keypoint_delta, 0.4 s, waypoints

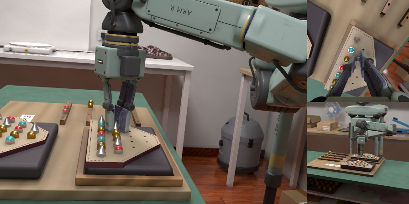R -58 189 647, -1 100 0, 81 1 59, 13. Camera 258, 2 21 98, 100 -9 0

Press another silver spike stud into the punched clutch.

R499501500490500492514500509
